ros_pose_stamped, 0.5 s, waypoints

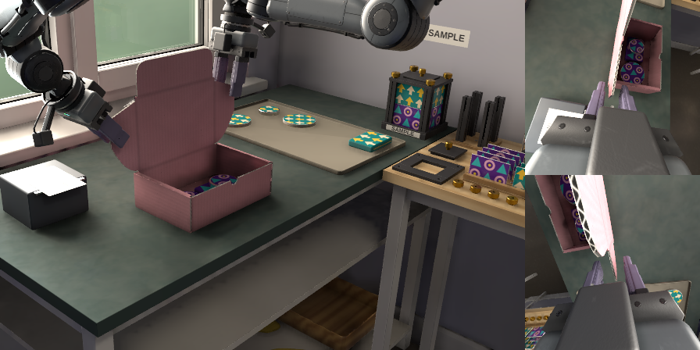R 512 -145 940, -2 21 -98, 100 0 -2, 40. L 512 158 911, -2 -68 -73, -100 0 2, 28. Base. Camera -388 849 1330, 57 -72 -40, -77 -64 4
right_pose: {position: {x: 0.5123, y: -0.1450, z: 0.9397}, orientation: {x: -0.705, y: -0.701, z: -0.068, w: 0.084}}
right_gripper: {position: 0.0399}
left_pose: {position: {x: 0.5121, y: 0.1581, z: 0.9108}, orientation: {x: 0.659, y: -0.656, z: 0.252, w: 0.267}}
left_gripper: {position: 0.0282}
base: {forward: 0.0000, left: 0.0000, turn_left: 0.000}

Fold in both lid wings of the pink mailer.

right_pose: {position: {x: 0.5121, y: -0.1451, z: 0.9400}, orientation: {x: -0.706, y: -0.700, z: -0.064, w: 0.079}}
right_gripper: {position: 0.0000}
left_pose: {position: {x: 0.5125, y: 0.1586, z: 0.9114}, orientation: {x: 0.662, y: -0.657, z: 0.248, w: 0.261}}
left_gripper: {position: 0.0003}
base: {forward: 0.0003, left: 0.0000, turn_left: 0.000}
